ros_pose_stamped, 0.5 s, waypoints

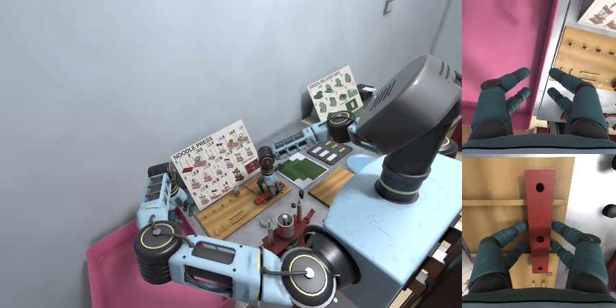R 522 -68 31, 0 -1 -100, -100 0 0, 38, tips 18 -27 131, 19 27 131, -19 27 131, -19 -27 131. L 564 330 175, 0 0 -100, 18 -98 0, 28, tips 18 22 131, 19 -22 131, -19 -23 131, -19 23 131. Base. Camera -33 374 832, 71 -36 -61, -56 -81 -17
right_pose: {position: {x: 0.5218, y: -0.0680, z: 0.0307}, orientation: {x: 0.705, y: -0.709, z: 0.002, w: 0.002}}
right_gripper: {position: 0.0377}
right_thumb: {thumb_x: 0.0184, thumb_y: -0.0267, thumb_z: 0.1310}
right_index: {index_x: 0.0186, index_y: 0.0272, index_z: 0.1312}
right_middle: {middle_x: -0.0186, middle_y: 0.0268, middle_z: 0.1312}
right_ring: {ring_x: -0.0186, ring_y: -0.0271, ring_z: 0.1309}
left_pose: {position: {x: 0.5644, y: 0.3299, z: 0.1750}, orientation: {x: 0.996, y: 0.088, z: 0.002, w: 0.001}}
left_gripper: {position: 0.0283}
left_thumb: {thumb_x: 0.0183, thumb_y: 0.0224, thumb_z: 0.1308}
left_index: {index_x: 0.0186, index_y: -0.0221, index_z: 0.1310}
left_middle: {middle_x: -0.0186, middle_y: -0.0226, middle_z: 0.1308}
left_ring: {ring_x: -0.0186, ring_y: 0.0225, ring_z: 0.1309}
base: {forward: 0.0000, left: 0.0000, turn_left: 0.000}

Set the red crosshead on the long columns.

right_pose: {position: {x: 0.5219, y: -0.0680, z: 0.0308}, orientation: {x: 0.705, y: -0.709, z: 0.002, w: 0.002}}
right_gripper: {position: 0.0105}
right_thumb: {thumb_x: 0.0184, thumb_y: 0.0049, thumb_z: 0.1183}
right_index: {index_x: 0.0186, index_y: -0.0164, index_z: 0.1089}
right_middle: {middle_x: -0.0186, middle_y: -0.0168, middle_z: 0.1090}
right_ring: {ring_x: -0.0186, ring_y: 0.0158, ring_z: 0.1096}
left_pose: {position: {x: 0.5646, y: 0.3300, z: 0.1749}, orientation: {x: 0.996, y: 0.088, z: 0.002, w: 0.000}}
left_gripper: {position: 0.0285}
left_thumb: {thumb_x: 0.0183, thumb_y: 0.0219, thumb_z: 0.1308}
left_index: {index_x: 0.0186, index_y: -0.0220, index_z: 0.1309}
left_middle: {middle_x: -0.0186, middle_y: -0.0224, middle_z: 0.1308}
left_ring: {ring_x: -0.0186, ring_y: 0.0230, ring_z: 0.1309}
base: {forward: 0.0001, left: -0.0001, turn_left: 0.000}
